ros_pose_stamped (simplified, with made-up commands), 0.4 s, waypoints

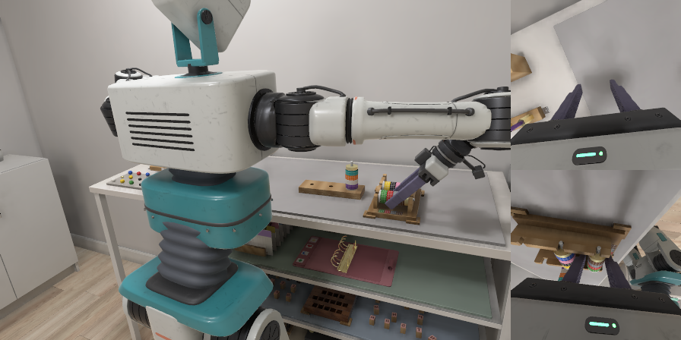R 412 -337 49, -4 66 -75, -100 -7 0, 46. L 539 244 98, 26 -5 -97, -18 -98 0, 68. Base. Camera -515 -503 476, 79 52 -33, 52 -85 -9
right_pose: {position: {x: 0.4117, y: -0.3372, z: 0.0493}, orientation: {x: -0.685, y: 0.639, z: 0.256, w: 0.240}}
right_gripper: {position: 0.0460}
left_pose: {position: {x: 0.5388, y: 0.2438, z: 0.0975}, orientation: {x: 0.987, y: -0.088, z: 0.131, w: 0.013}}
left_gripper: {position: 0.0685}
base: {forward: 0.0000, left: 0.0000, turn_left: 0.000}

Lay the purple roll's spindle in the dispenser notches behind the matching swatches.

right_pose: {position: {x: 0.4115, y: -0.3370, z: 0.0606}, orientation: {x: -0.687, y: 0.641, z: 0.250, w: 0.235}}
right_gripper: {position: 0.0475}
left_pose: {position: {x: 0.5390, y: 0.2438, z: 0.0977}, orientation: {x: 0.987, y: -0.088, z: 0.131, w: 0.013}}
